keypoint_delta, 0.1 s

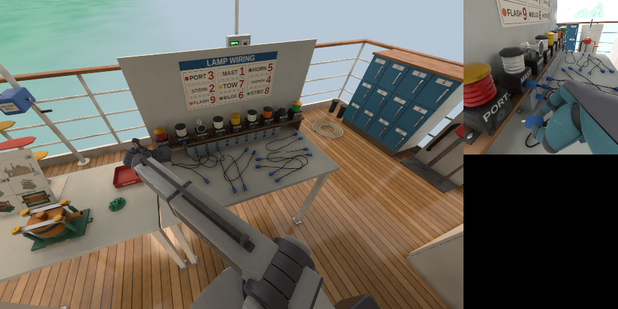R -369 676 682, -24 78 58, 92 0 38, 0, tips 14 38 121, 17 62 122, 7 32 70, -8 29 64, -17 31 56. Base. Camera 836, 0 71 71, 100 0 0

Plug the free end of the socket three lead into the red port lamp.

R490505514505500502505500501t507531482i506464483m500500501r500500499l500500501 B500500500
